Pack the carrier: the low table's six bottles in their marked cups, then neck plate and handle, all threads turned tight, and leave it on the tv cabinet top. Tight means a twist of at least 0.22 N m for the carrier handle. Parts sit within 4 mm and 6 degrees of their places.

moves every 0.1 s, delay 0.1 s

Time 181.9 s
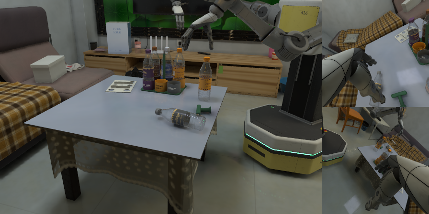C524 R534552731502600502511501401099t509493633i525609635m506609635r488609631e612506753 L542551539500600500600500501097t509507633i524396637m506392636r489391631e639548527

B493455516
B493448519
B492442521
B491438522
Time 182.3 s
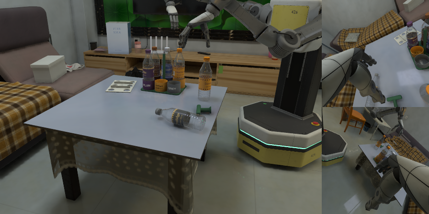C524 R521552742502600502516501401099t509493633i525609635m506609635r488609631e598506767 L539551550501600500600499506097t509507633i524396637m506392636r489391631e637548543

B490435523
B491433523
B491434523
B491437522
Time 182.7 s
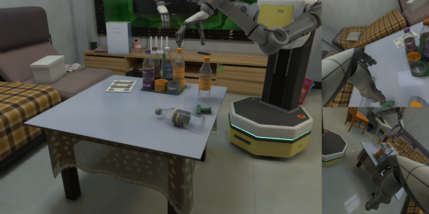C524 R504552754502600502522501403099t509493633i525609635m506609635r488609631e579506785 L535551565501600500599499512097t509507633i524396637m506392636r489391631e633548564

B491441522
B492446520
B493453517
B494461514
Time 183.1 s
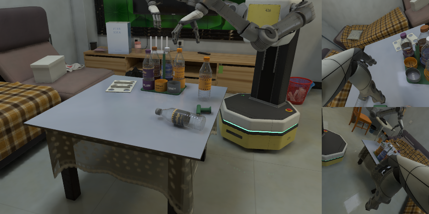C524 R491552763502600502527501404099t509493633i525609635m506609635r488609631e566505796 L532551575501600500598499518097t509507633i524396637m506392636r489391631e630548577

B496470510
B497480507
B499490503
B502493503
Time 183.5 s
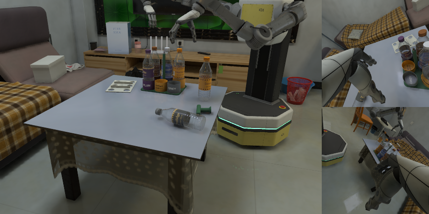C524 R483552767502600502530501405099t509493633i525609635m506609635r488609631e556505804 L529551581501600500598499520097t509507633i524396637m506392636r489391631e627548587

B509487505
B516476510
B523464514
B529455518
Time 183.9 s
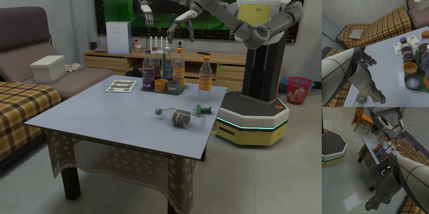C524 R472552765502600502532501405099t509493633i525609635m506609635r488609631e543506804 L522551580500600500597500523097t509507633i524396637m506392636r489391631e620548590

B534449521
B536446522
B536445523
B535447522
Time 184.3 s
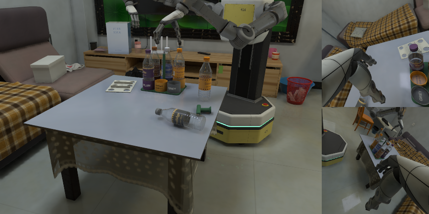C524 R447552760502600502537501407099t509493633i525609635m506609635r488609631e520506803 L507551578501600500596499528097t509507633i524396637m506392636r489391631e607548592

B532451520
B528457517
B522467514
B515478509
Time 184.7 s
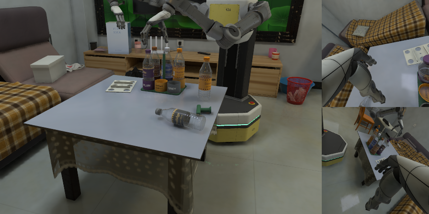C524 R422552754502600502543501409099t509493633i525609635m506609635r488609631e492505800 L492551575501600500594499533097t509507633i524396637m506392636r489391631e590548595

B507489504
hold
hold
hold
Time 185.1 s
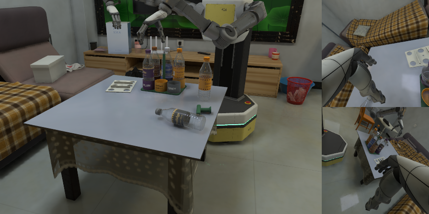C524 R417551752501600502544501410099t509493633i525609635m506609635r488609631e484505799 L490550574500600500594500534097t509507633i524396637m506392636r489391631e585548595

hold
hold
hold
hold
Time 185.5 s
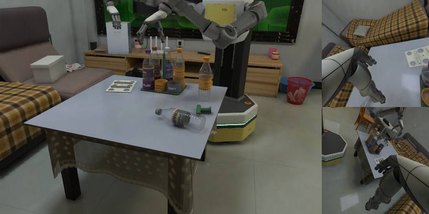C524 R417552752502600502544501410099t509493633i525609635m506609635r488609631e483506799 L489551574501600500594499534097t509507633i524396637m506392636r489391631e585548595

L512500500500496500500t500498500m500501499r500501500
L525501501500493500500i500497498m500501499
L539502501500488500500m500501500
L548502501500485500500
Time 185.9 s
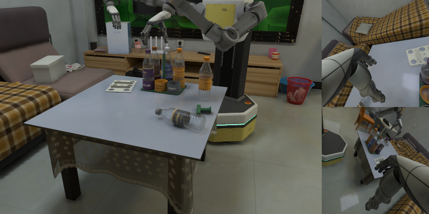C524 R417552752502600502544501410099t509493633i525609635m506609635r488609631e483505799 L496551575500600500591500540094t510505633i524396637m506393635r489392631e588551594

L553503501500483500500i501496498
L555504501501483500500i501495498
L556504501501483499500i501493497e535515486
L557504501501483499500e545502476
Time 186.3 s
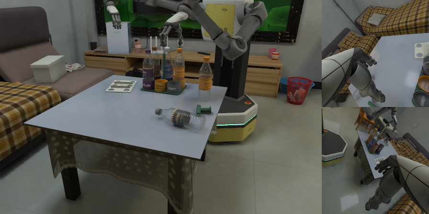C524 R417552752502600502544501410099t509493633i525609635m506609635r488609631e483506799 L517553575499600500579501561094t510505633i525397637m506393635r489392631e599563592

L557503501500482499500e549494473
L557503501500482499500e553487472
L556503501501483499500e559475470
L556504501501483499500e562466472
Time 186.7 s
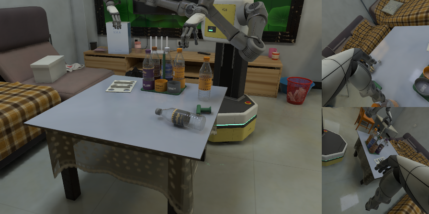C524 R417552752502600502544501410099t509493633i525609635m506609635r488609631e483506799 L539554575499600499562502579095t510505633i525395637m506393635r489392631e619562582

L551505501501484499500e556466479
L543506501501487499500e545473487
L527510501501492499500e532480492
L513512500501496499500e521484495
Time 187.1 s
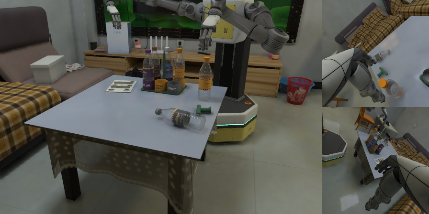C524 R417552752501600502543501410099t509493633i525609635m506609635r488609631e483506799 L559558575499600499544501590095t510505633i525395637m506393635r489392631e645549572

L504508500
L502503500
hold
hold
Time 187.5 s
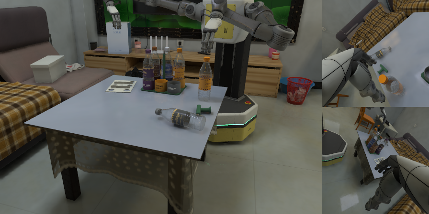C524 R417552752502600502544501410099t509493633i525609635m506609635r488609631e483506799 L559560575500600500543500590095t510505633i525395637m506393635r489392631e647546571

L501510499t500497500i500494498m500502500r500502500e507497499
L501522499t501494500i500498498m500505500r500505500e512495499
L501531499t501494500m500505500r500505500e515494499
L501536500t501494500m500505500r500505500e512502501
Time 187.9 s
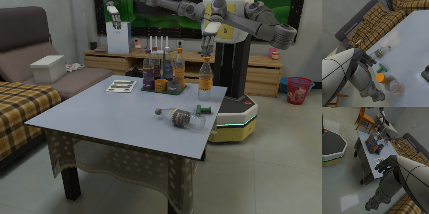C524 R417552752502600502544501410099t509493633i525609635m506609635r488609631e483506799 L559566575501600500543500590088t510500634i524396637m506396635r489395631e650545571

L501538500501500501500t501494500i500496498m500505500r500505500e511511503
L501539499t501494500m500505500r500505500
L501534499t501494500i501491497m500505500r500505500
L501528500t501494500m500505500r500505500
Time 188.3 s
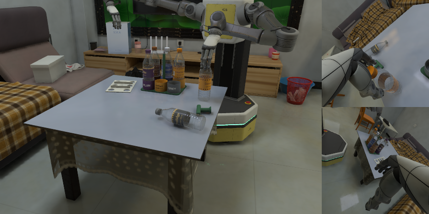C524 R417552752502600502543501410099t509493633i525609635m506609635r488609631e483506799 L559582575500600501543499590077t511493634i524397637m506402635r489401631e654549572

L501519500t501495501m500505500r500505500
L501513500t501495500i500494498m500505500r500505500
Lt501496500m500505500r500505500
L501501500m500505500r500505500
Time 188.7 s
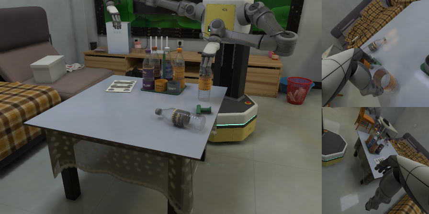C524 R417552752501600502543501410099t509493633i525609635m506609635r488609631e483506799 L559590575500600501543500590071t512487634i525392636m506408635r489408631e656554574

Li500497499m500501500r500495500
Lt500492500i500501501m500502500
Lt501485498i500505501m500503499
Lt501484498i500506501m500505499
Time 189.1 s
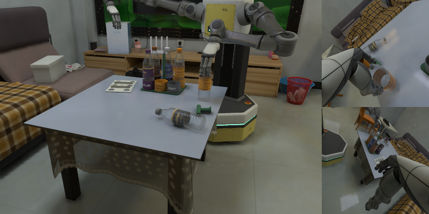C524 R417552752502600502544501410099t509493633i525609635m506609635r488609631e483506799 L559590575500600500543500590066t513483634i524394637m506408635r489404631e656554574

Lt500486498i500506501m500509499
Lt500489499i500505501m500512499r500502500
L501498500t499490499m500513499r500503500
L501488501t499490499i500502500m500513498
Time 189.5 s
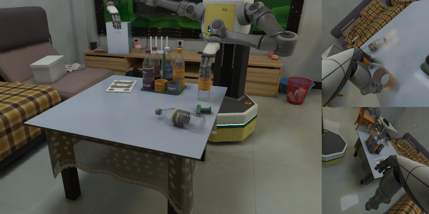C524 R417552752502600502544501410099t509493633i525609635m506609635r488609631e483506799 L559590575500600501543500590060t514480633i524401638m506407636r489405631e656554574

L498477502499501500500t499489498
L488466506499505500500t499488498
L477463511500509500500t499488498r500501500
L467463515500512500500t499488498e465479494
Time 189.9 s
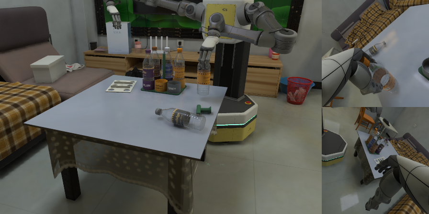C524 R417552752501600502543501410099t509493633i525609635m506609635r488609631e483506799 L556580576500600500547500588059t514480634i524402638m506409635r489407631e653551573

L461468518500515500500t499488498i500501500
L457472520500516500500t499488498
L455477521501516500500t499488498
L453481522501516501500t499488498
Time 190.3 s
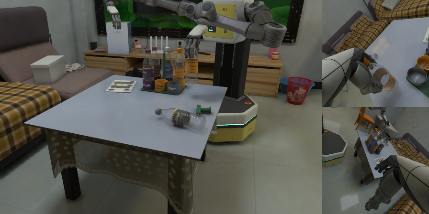C524 R417552752501600502544501410099t509493633i525609635m506609635r488609631e483506799 L540567584501600500564500577058t514480634i524403638m506409635r489407631e638543571

L453485522500516501500t499488498
L452490522500516501500t498488498
L451495523500516501500t498488498e459494511
L450502523500516501500t498488498e461497513
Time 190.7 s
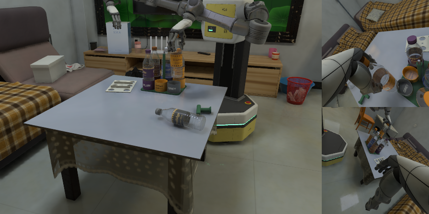C524 R417552752501600502544501410099t509493633i525609635m506609635r488609631e483506799 L519562593501600500580499560058t514480634i524403638m506409635r489407631e620539574

L452508523500516502500t498488498e463501515
L463513524500513502500t498488498
L478517524500509501500t498489498
L492516520t498489498
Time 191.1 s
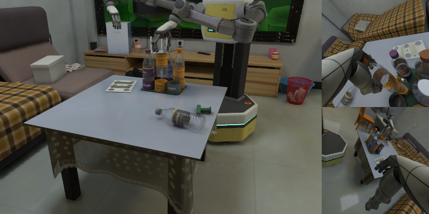C524 R417552752502600502544501410099t509493633i525609635m506609635r488609631e483505799 L501567604501600500591499541058t514480634i524403638m506409635r489407631e603540581

L501513515t498489498m501512498
L504508509500500501500t497488498
Lt497488498
Lt497488498
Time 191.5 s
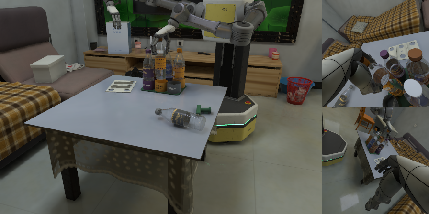C524 R417552752501600502544501410099t509493633i525609635m506609635r488609631e483505799 L501571609500600500591500541058t514480634i524403638m507409635r489407631e603543582

Lt497488498
L501499499500500501500t497488498
L503500499501500502500t497488498
L506503499502500503500t497488498
L505510499502500502500t497488498
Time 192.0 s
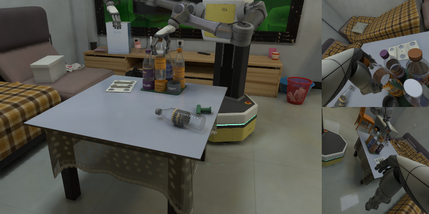C524 R417552752502600502544501410099t509493633i525609635m506609635r488609631e483505799 L501571608499600500591501541058t514480634i524403638m507409635r489407631e604543581

L503516499t497488498
L501520500t497488498
L501522501t497488498
L501523501t497488498
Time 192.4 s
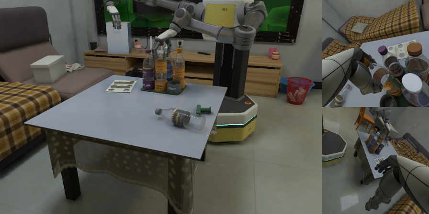C524 R417552752502600502544501410099t509493633i525609635m506609635r488609631e483505799 L502578608498600502591501541058t514480634i524403638m507409635r489407631e607550582

L501522500t497488498
L501519500t497488498
L501514500t497488498
L501509500t497488498
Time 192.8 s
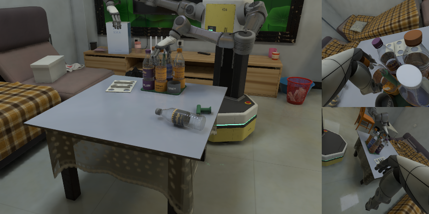C524 R417552752502600502544501410099t509493633i525609635m506609635r488609631e483505799 L502586608498600502591501541058t514480634i524403638m507409635r489407631e608554583

L501504500t497488498
L501502500t497488498
Lt497488498
Lt497488498
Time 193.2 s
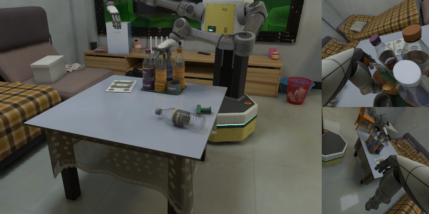C524 R417552752501600502544501410099t509493633i525609635m506609635r488609631e483505799 L502589608497600502591501540058t514480634i524403638m507409635r489407631e608555583

Lt497488498
Lt498491499m500508499
Lt499497500m500503500
L501500500t500501500m500499500
Li500499500r500499500
Li500498500m500499500r500498500
Lt500501500
L501497500t500502500i500497500m500498500r500496500
L501488499t499509500i500494499m500493500r500494500e498491497
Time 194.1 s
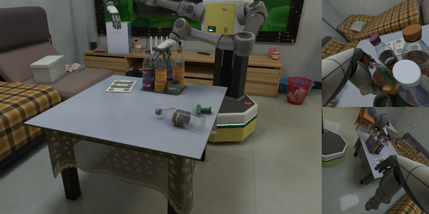C524 R417552752502600502544501410099t509493633i525609635m506609635r488609631e483506799 L502589608498600502591501541063t513483634i524401638m508406635r489406631e608556583

L502477499t497518500i500491499m499488500r500491500e497484495
L503464497t497518500i500491498r500492500
L503457494t498511500m499495500
L504461487500499500500i500497499
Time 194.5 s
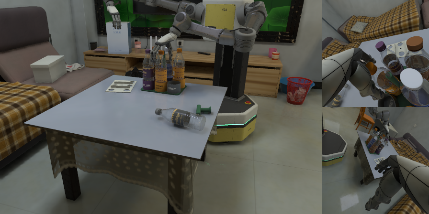C524 R417552752502600502544501410099t509493633i525609635m506609635r488609631e483506799 L502578607497600502591502541092t510501634i524391636m507395635r489396631e607550581

L506472479499498501500m500501500
L509486469499496501500i500498499
L510497461499495501500
L511508454498494502500
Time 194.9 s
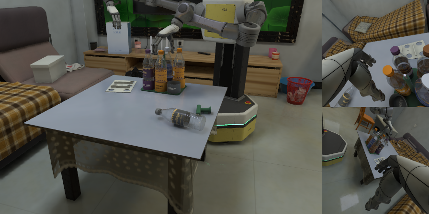C524 R417552752502600502544501410099t509493633i525609635m506609635r488609631e483506799 L505569597497600501590503544093t510502634i524391636m507395635r489395631e610543578

L512514450498494502500
L512518448498493502500e522508495
L512518447497493502500e521504495
L512518447497493502500i501496499e518507497
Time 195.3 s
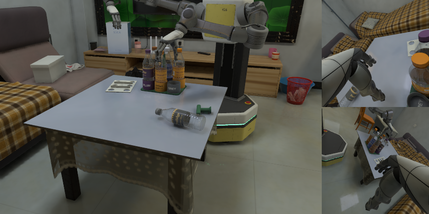C524 R417552752501600502544501410099t509493633i525609635m506609635r488609631e483506799 L509576574494600498585506553093t510502634i524392636m507395635r489395631e621546575

L512517447497493502500i501497499e515510499
L513518447497492503500i501498499e513509499
L513518448497492503500i500501500
L512518448497491503500i500502500
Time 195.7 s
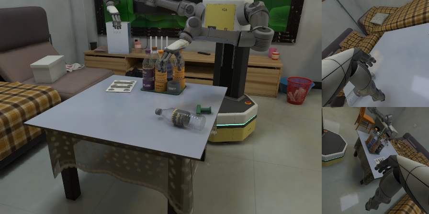C524 R417552752501600502544501410099t509493633i525609635m506609635r488609631e483506799 L514584552491599494578511561094t510502634i525390635m507395635r489395631e627549574

L512517448496490503500i500503500
L512518448496489503500i500503500
L512518448496488504500i500502500
L512518448496488504500i500502500
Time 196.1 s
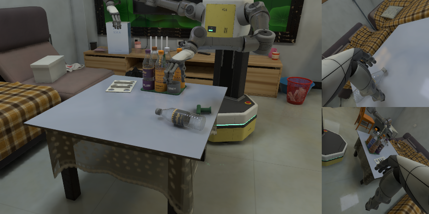C524 R417552752501600502544501410099t509493633i525609635m506609635r488609631e483506799 L518591530489599488568517572092t510502634i525394636m507395635r489395631e628553575

L511518449495488504500
L510517454495488504500
L508516461496490503500e485506506
L504516474497494502500
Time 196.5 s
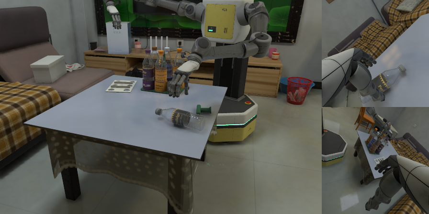C524 R417552752501600502544501410099t509493633i525609635m506609635r488609631e483506799 L522599510487597481555523580091t510502634i525395636m507395635r489395631e624556578

L501514486498497501500
L499510497
L500503500
L500499501
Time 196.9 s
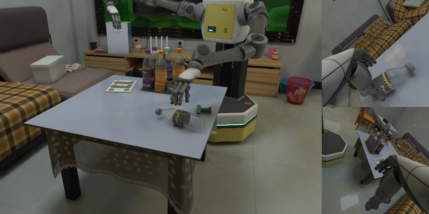C524 R417552752501600502544501410099t509493633i525609635m506609635r488609631e483506799 L522603506487597479553524581091t510502634i525395636m507395635r489395631e621558579

hold
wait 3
L500499501
hold
hold
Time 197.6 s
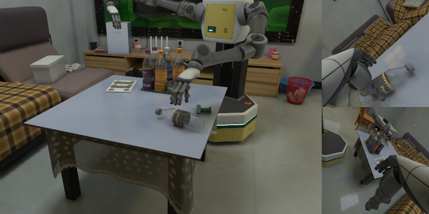C524 R417552752502600502544501410099t509493633i525609635m506609635r488609631e483506799 L522603506487597479553525581091t510502634i525395636m507395635r489395631e621558579

hold
L500508498t500498500i500503500m500504500r500504500
L498518496t501496500i500505500m500505500r500505500
L497527494m500505500r500505500
L497529492500500501500t501497500i500504500m500505500r500505500
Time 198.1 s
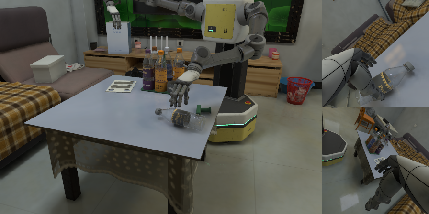C524 R417552752501600502543501410099t509493633i525609635m506609635r488609631e483506799 L521608505487597479553524581084t510499634i525399636m507399635r489399631e617560581

L498528493t501496500i500505500m500505500r500505500
L498523495m500505500r500505500
L499516497t501496500i500505500m500505500r500505500
L500509498t501496500i500505500m500505500r500505500
